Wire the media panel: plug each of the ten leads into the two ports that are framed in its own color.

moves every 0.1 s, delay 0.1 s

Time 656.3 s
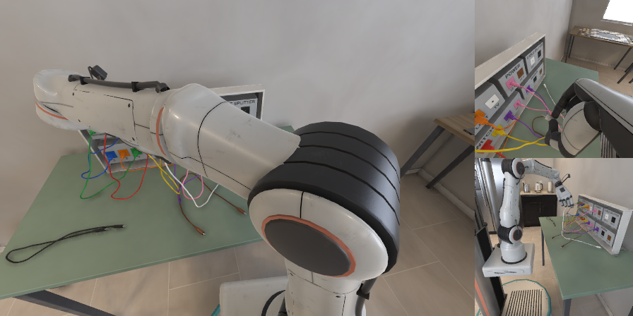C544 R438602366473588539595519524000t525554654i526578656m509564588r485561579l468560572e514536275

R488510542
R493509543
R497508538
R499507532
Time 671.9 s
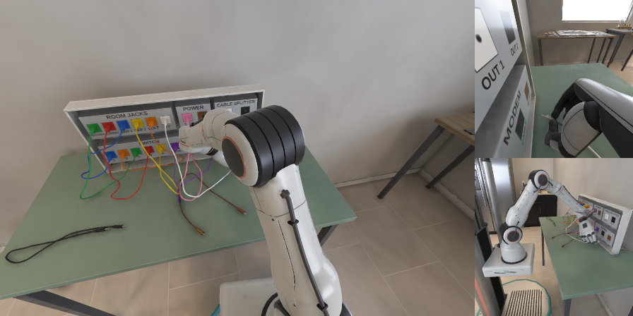C544 R498653410506584554598505482000t524553654i526577656m509562594r486559584l470558576e509547303

R501482498i502490495m500501498r499501497l500500498
R501488499
R501495499t501511495i502489494m500500498r499501498l500501499
Rt502512494i503488493m500500498r500501498l500501499
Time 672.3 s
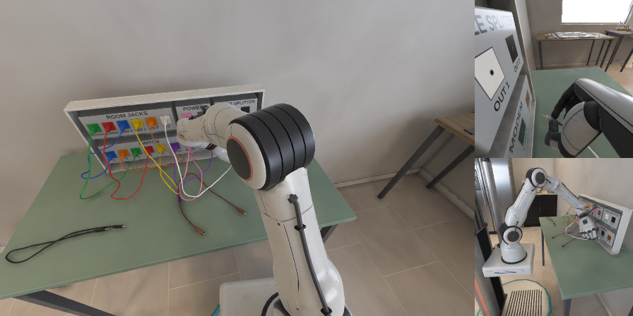C544 R498648410506584554598505482000t524553654i526577657m509563593r485560582l469558574e510545301

R501499499
Ri502488493m500501498r500501498l501500499
hold
hold
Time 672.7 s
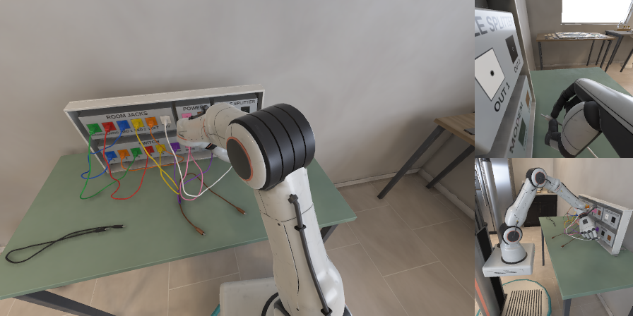C544 R498648410506584554598505482000t525553654i526577657m509564590r486561580l469559573e510545301

R500491497499497500500
R499480493498494500500
R499469489497491500500t502514493i503486491
R498463488496488499500t502516492i503484490
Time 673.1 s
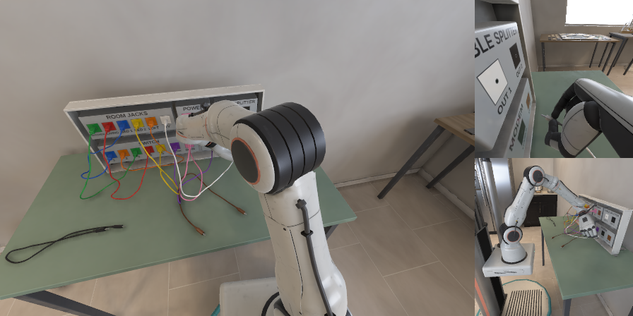C544 R497640407502585552599504490000t525553654i526577657m509564589r486561580l469559573e514541294

R497461489495488498500t502517492
R496460492495488498500t502517491i502483489m500499501r500500501
R495460497496488499500t503518491i498483489l501500501
R495461501496489499500t504518490i498483488m500499502
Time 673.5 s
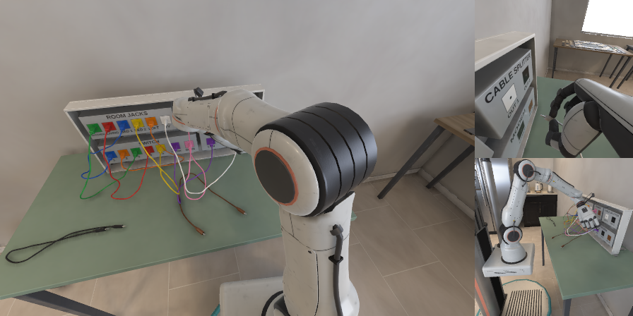C544 R495623404494589546600502509000t523553654i528577657m509563590r486561581l469559573e520536284

R495466504496491498500t505519490i502481487r500500501l501499501
R495471506497492499500i504481487
R496477506498494499500t504520490m500500501
R498482504499496499500t504521489i503480486
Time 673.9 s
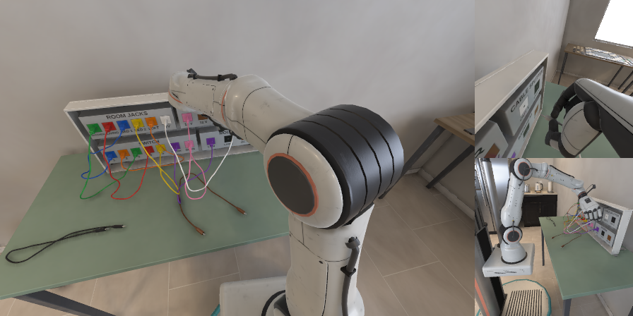C544 R492611406491591540598500521000t524553655i527577657m509563592r486560582l469558574e522535283

R499490502500497500500
R500495500t504519490i503481487m500501498r500500499l500501499
Rt504514493i503485491m500501497r499501497l500501498
Rt503512494i502488492m500501497
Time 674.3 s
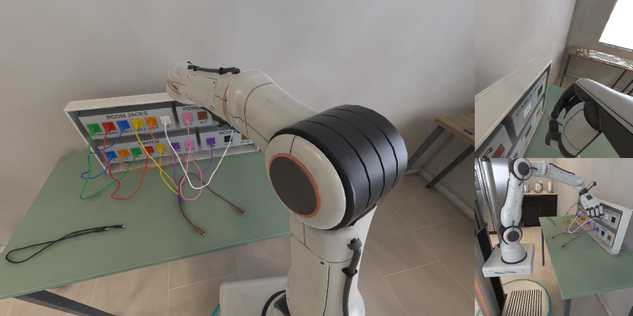C544 R492608406490591540597500523000t524553655i529577657m509564590r486561581l469559573e522535282

hold
Ri497488492
R501500501
R500502509499501500500
